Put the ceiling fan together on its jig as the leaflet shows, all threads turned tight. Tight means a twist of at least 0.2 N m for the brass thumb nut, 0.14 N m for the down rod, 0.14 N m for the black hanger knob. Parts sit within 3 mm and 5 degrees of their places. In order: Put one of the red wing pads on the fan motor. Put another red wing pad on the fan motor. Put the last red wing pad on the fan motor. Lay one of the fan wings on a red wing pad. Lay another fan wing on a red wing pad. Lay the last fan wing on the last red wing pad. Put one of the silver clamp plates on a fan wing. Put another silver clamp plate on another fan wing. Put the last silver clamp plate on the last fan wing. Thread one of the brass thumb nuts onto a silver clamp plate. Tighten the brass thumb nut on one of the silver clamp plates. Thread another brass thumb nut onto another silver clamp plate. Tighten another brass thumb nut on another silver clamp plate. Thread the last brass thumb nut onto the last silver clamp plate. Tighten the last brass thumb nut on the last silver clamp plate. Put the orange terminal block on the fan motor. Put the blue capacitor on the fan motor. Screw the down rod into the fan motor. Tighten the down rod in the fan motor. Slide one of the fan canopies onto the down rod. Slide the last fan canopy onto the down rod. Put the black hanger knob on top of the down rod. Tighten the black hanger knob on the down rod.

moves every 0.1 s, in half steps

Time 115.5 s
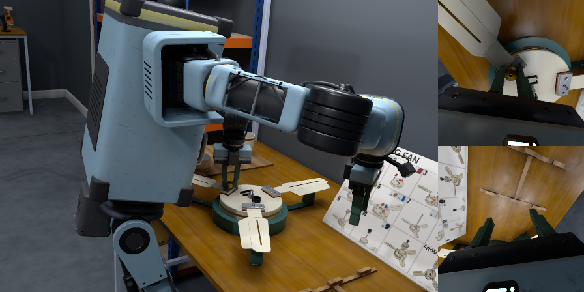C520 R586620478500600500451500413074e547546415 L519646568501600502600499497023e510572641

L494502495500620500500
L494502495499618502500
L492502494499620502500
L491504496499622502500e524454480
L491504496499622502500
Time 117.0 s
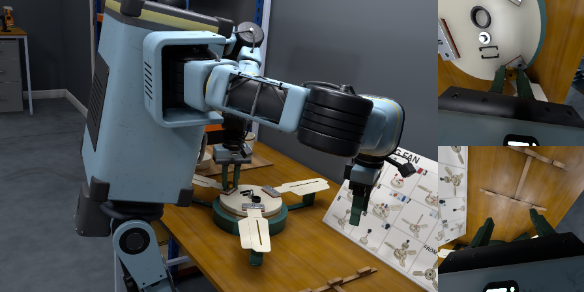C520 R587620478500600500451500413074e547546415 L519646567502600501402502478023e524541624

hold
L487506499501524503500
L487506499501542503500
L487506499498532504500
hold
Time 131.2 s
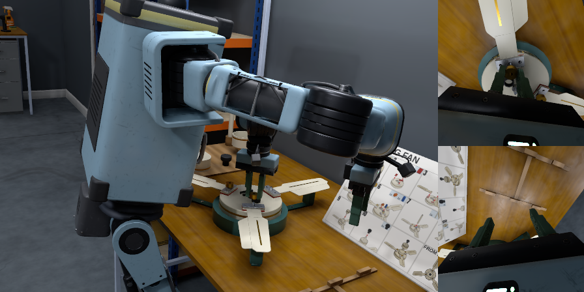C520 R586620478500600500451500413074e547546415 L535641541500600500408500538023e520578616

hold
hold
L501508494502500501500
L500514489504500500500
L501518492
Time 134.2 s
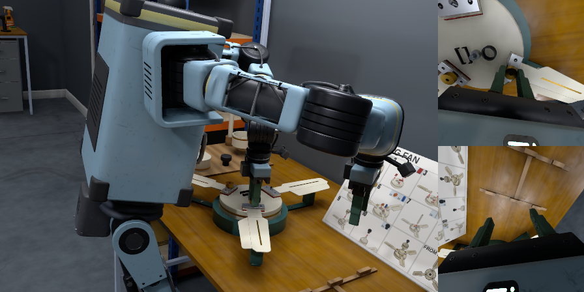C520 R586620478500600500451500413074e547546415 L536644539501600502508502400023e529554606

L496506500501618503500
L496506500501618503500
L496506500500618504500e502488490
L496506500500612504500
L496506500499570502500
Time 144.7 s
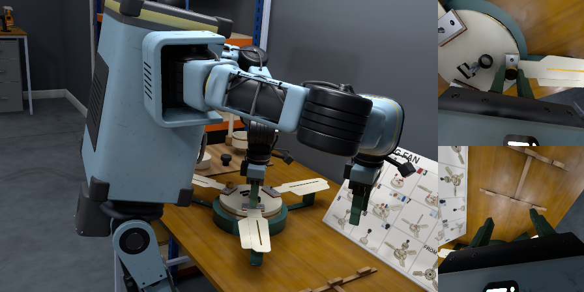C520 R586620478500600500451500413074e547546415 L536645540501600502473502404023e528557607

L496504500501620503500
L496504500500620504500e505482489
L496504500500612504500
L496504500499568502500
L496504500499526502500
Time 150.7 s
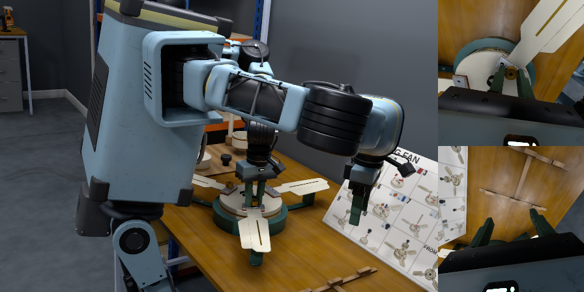C520 R586620478500600500451500413074e547546415 L536645540501600502411502455024e529552605

L496504498499400502509
L498502499500382500500e497518507
L501500498503380499500
L501498498503380499500
L502500501501380498500e496518509
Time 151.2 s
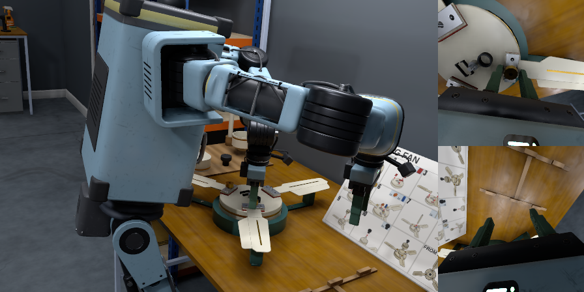C520 R586620477500600500451500413074e547546415 L535646539500600502500502400033e528557607

L502500501501380498500
L500500500501382498500
L500500500501380498500e496520509
L500500500501380498500
L501500498500382500500
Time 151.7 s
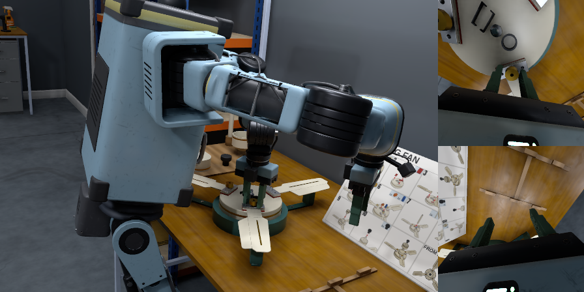C520 R586620478500600500451500413074e547546415 L535646539500600502590501457033e527563609

L500500500500382500500e492524507
L502500501500380500500
L500500500503380499500
L500500500503380499500e491526505
L502498501501380498500
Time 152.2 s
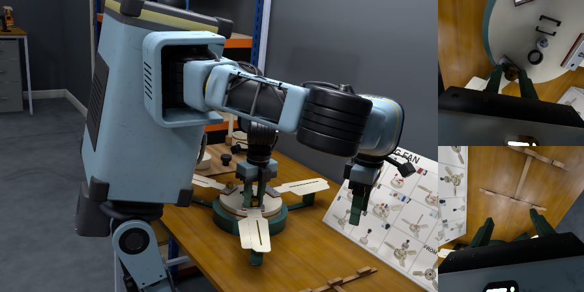C520 R586620478500600500451500413074e547546415 L535646540500600502578499562033e524570611

L502498501501380498500
L500500500500380500500e487532505
L501500498500380500500
L501500498501380498500
L500500500501380498500e484534502
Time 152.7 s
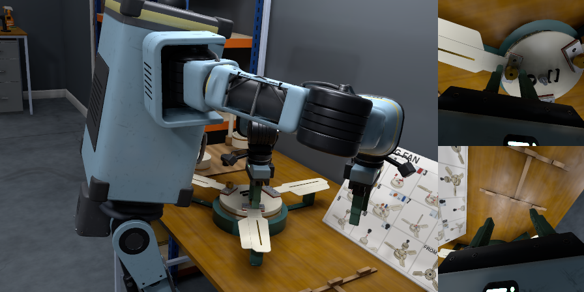C520 R586620478500600500451500413074e547546415 L535646539500600502478498597033e520579613

L502500501501382498500
L502500501501380498500
L500500500500396500478e483530499
L498500499500480500500
L500500500500570500500
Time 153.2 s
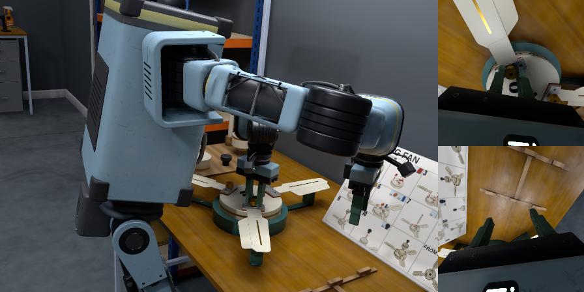C520 R586619478500600500451500413074e547546415 L535646540500600502425498566024e517586613

L501502498500614500500
L500502500500620500500e520460500
L498502499499620502500
L498502499499620502500
L498502499499620502500e517464497
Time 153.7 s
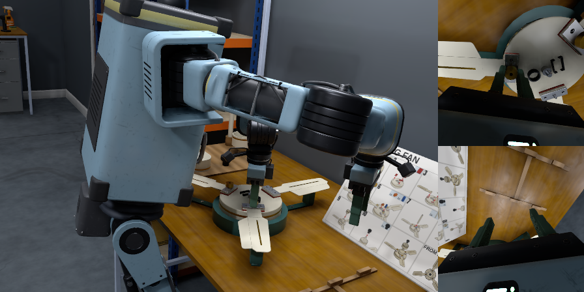C520 R586620478500600500451500413074e547546415 L535645540501600502527498596023e521577613

L497502501499620502500
L497502501499620502500
L497502501501618503500
L497502501501620503500e511468490
L497502501501620503500
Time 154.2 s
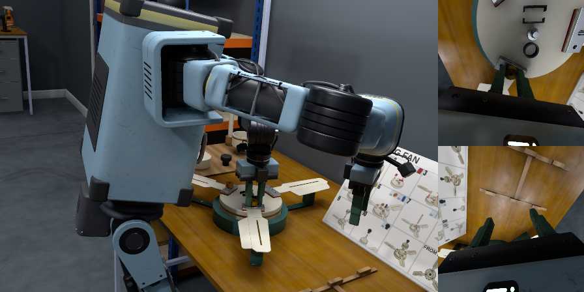C520 R586620478500600500451500413074e547546415 L536645539501600502599499517023e525568611

L497502501501618503500
L497502501501618503500
L497502501501620503500e509474491
L497502501500620504500
L497502501500620504500
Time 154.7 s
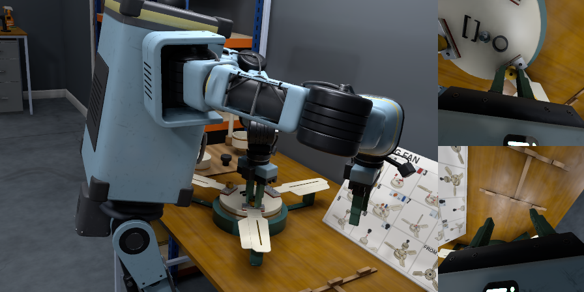C520 R586620478500600500451500413074e547546415 L536645539500600502559501419023e527561609

L497502501501620503500e507478490
L497502501499620502500
L497502501499620502500
L497502501499620502500
L496504500499620502500e503480488
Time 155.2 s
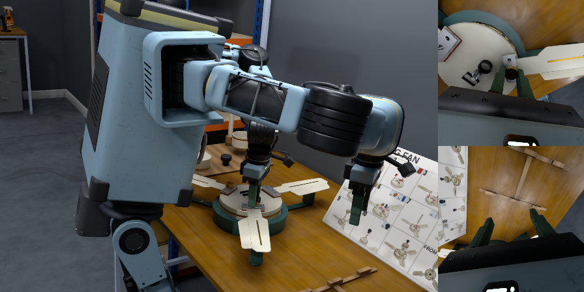C520 R586620478500600500451500413074e547546415 L536645540501600502453502412023e528556607

L496504500499620502500
L496504500501614503500
L496504500501572503500
L496504498499530502500
hold
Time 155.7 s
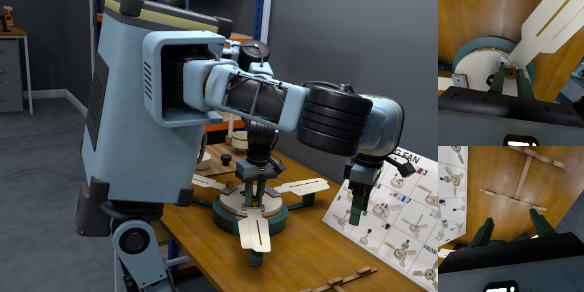C520 R586620478500600500451500413074e547546415 L536645540500600502410501457024e529553605

hold
L496502498499528502500
L496502498499546502500
L497502497499536502500
hold
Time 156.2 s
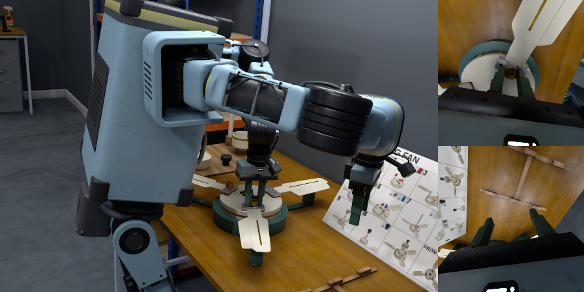C520 R586620478500600500451500413074e547546415 L536645540500600502403501477025e529552605

hold
hold
L495502496500502500510
hold
hold
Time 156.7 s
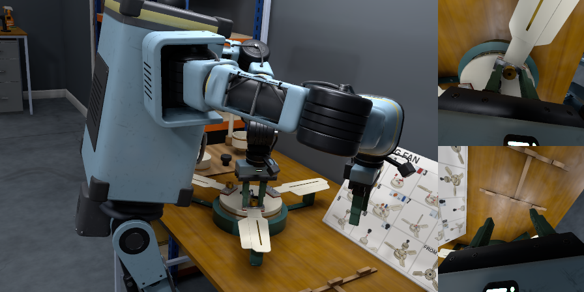C520 R586620477500600500451500413074e547546415 L535646540500600503402501479035e529552604

hold
L501486503499498502500
L500460504499494502500
L493448525500480500500e499458532
L482456560500460500500e490456561
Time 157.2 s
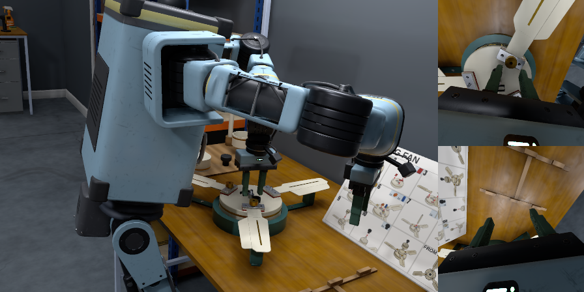C520 R586620477500600500451500413074e547546415 L534638543500600502405500468034e529547608

L475470585500448500500
L472482597500446500500
L468496597500448500500
L469500598500448500500
L473502589502454501500
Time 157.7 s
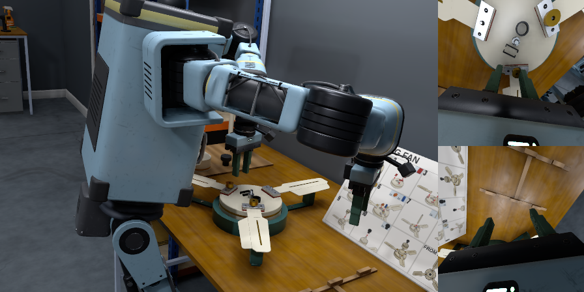C520 R586620478500600500451500413074e547546415 L526634570500600501432500426034e520542633

L477504575501462503500
L478504569500464500500e458494560
L477504575500462500500
L473504584502458501500
L470506592502454501500e417514583
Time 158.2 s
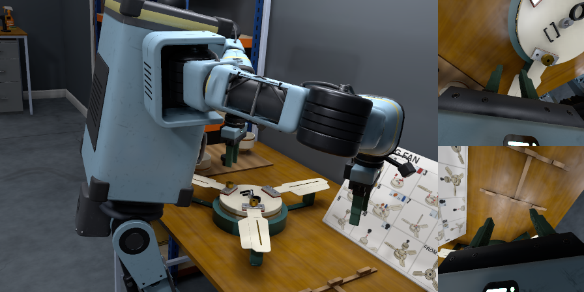C520 R586620477500600500451500413074e547546415 L519635591499600501464500407034e506541653

L468506595500450500500e394528591
L468506595500450500500e377538585
L468506597502450501503e375526569
L465506598502450501500e373518555
L468506597500450500500e371516543
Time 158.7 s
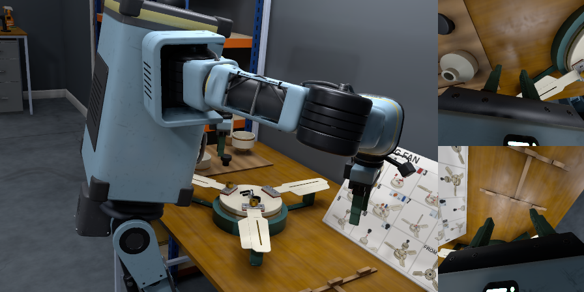C520 R586620478500600500451500413074e547545415 L509637618499600500511500401037e474548673

L466508596500452500500
L464506596502452501500
L464504596503450499500
L466506590502452501500
L469506585502458501500
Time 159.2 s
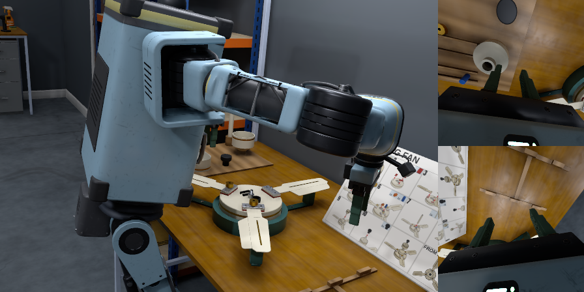C520 R586620478500600500451500413074e547546415 L499639643499600499554500416037e442549678

L471506575500462500500
L472506568500464500500
L471508575502462501500
L467510584502456501500
L464516591502450501500
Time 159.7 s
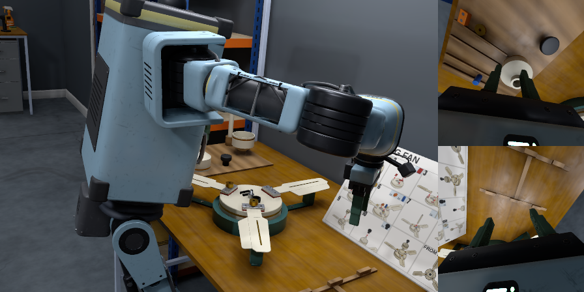C520 R586620478500600500451500413074e547546415 L490641665499600499582500443037e425549675

L463524593500448500500
L465536587501448498500
L468550578503448499500
L474560558502454501500
L488560532500468500500
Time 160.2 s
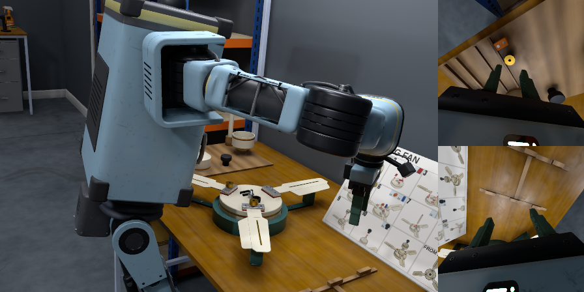C520 R586620478500600500451500413074e547546415 L481653685500600500599500486037e422549674

L497544512500482500500
L499520502
hold
hold
L500500500
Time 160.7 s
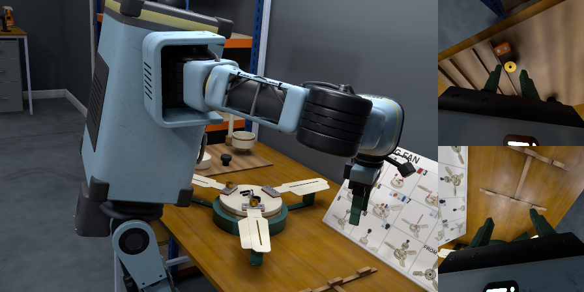C520 R586620478500600500451500413074e547546415 L481657686500600500600500491037e425550675

L500502500500498500500
L499506502500488500500
L498512504500480500500
L497518503500482500500
L497522501500486500500
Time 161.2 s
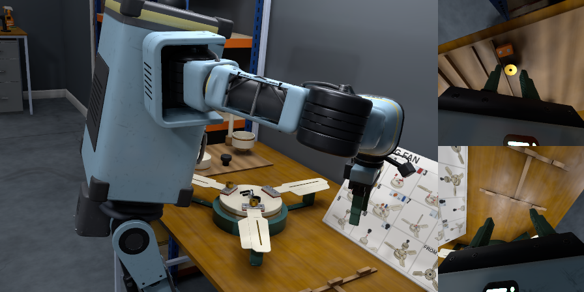C520 R586620478500600500451500413074e547546415 L481660686500600500600500503037e427551675

L497516501
hold
hold
L500500500500500500474
hold
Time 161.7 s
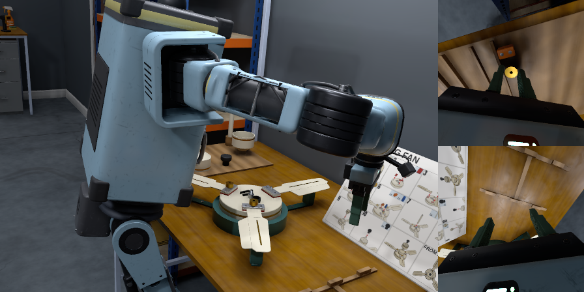C520 R586620478500600500451500413074e547546415 L480662686500600500600500505025e428552676

hold
hold
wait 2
L503470499502494501500
L508440497502484501500
L527424479500464500500
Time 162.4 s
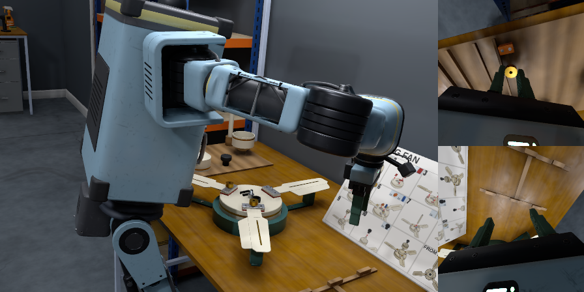C520 R586620478500600500451500413074e547546415 L481656686500600501599500511024e424550675

L548428460500444500500
L568444447499436502500
L578462438499436502500
L582476434500436500500
L580484433500438500500
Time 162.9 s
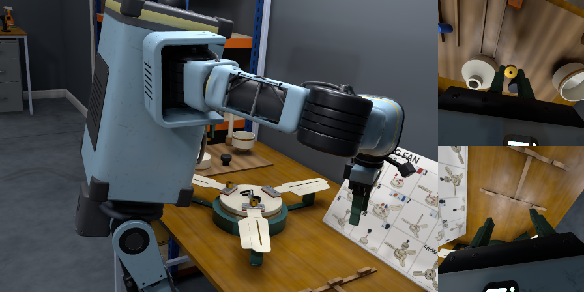C520 R586620478500600500451500413074e547546415 L500642672500600501578500563024e432550677

L570492441500448500500
L562494449498454499500e568502504
L560496448498454499500e572500501
L565496442500450500500
L569496430499444502500
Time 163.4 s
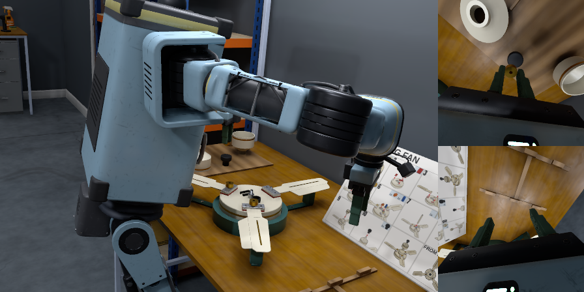C520 R586620478500600500451500413074e547546415 L518640656500600500541500591024e453551678

L570494422500440500500
L566494416500436500500
L561494411500436500500e586510475
L555494406500434500500e586508470
L550494404498434499500e581510466
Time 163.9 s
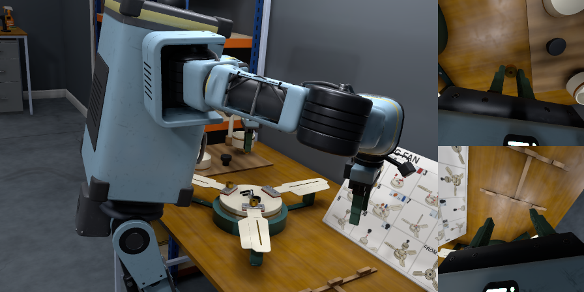C520 R586619478500600500451500413074e547545415 L536638633500600501483499599024e477554672

L542496401498434499500
L536492400500434500500
L525494404500438500500
L520494410500444500500
L515494421500452500500e551510459
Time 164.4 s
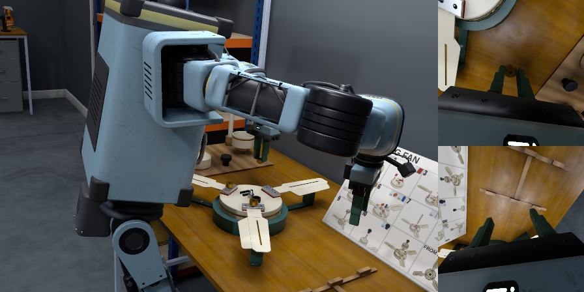C520 R586620478500600500451500413074e547546415 L545637606500600500432500573024e496559660

L511496426500456500500e547508459
L512496415498448499500e550514452
L512498400497440501500e556522439
L514500395499438502500e556524429
L516500395500436500500
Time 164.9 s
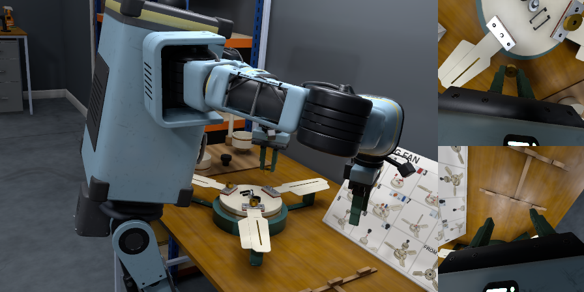C520 R586620478500600500451500413074e547546415 L549636581499600500405500530024e510564645

L512510415500446500500
L507516440500458500500
L505510469500476500500
hold
hold
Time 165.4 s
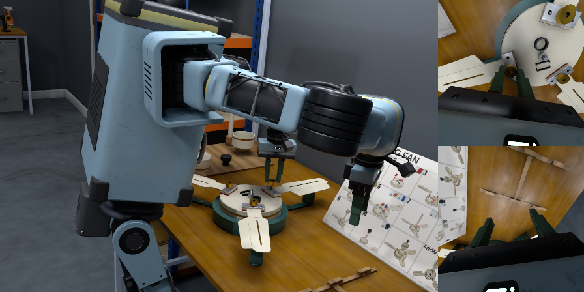C520 R586620478500600500451500413074e547546415 L551639567500600500400500499024e516569634

hold
L500500500500500500500
L500502500
L499506502503500499500
L499512502
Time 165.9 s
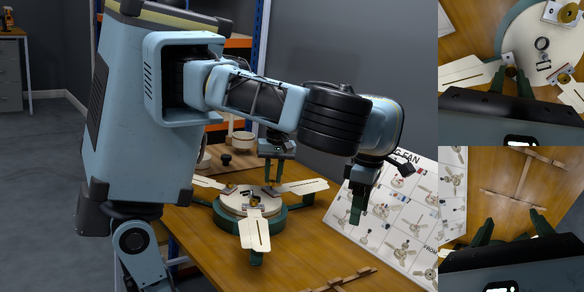C520 R586620478500600500451500413074e547546415 L551640568500600501400500499024e516569634

L497516501
L500516500500498500500
L500510500
hold
hold
L498504499500550500500e508486497
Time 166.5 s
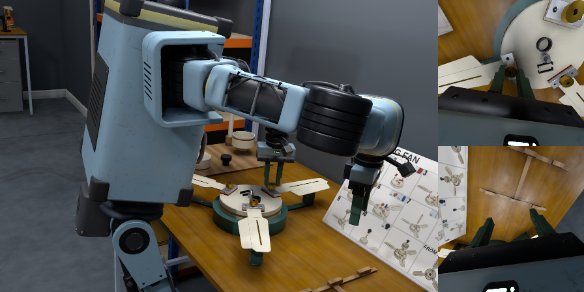C520 R586620478500600500451500413074e547546415 L551642568500600501400500498024e516570634

L498504499500600500500
L498504499500620500500
L498504499499620502500e509478495
L498504499501620503500
L498506499500620500500
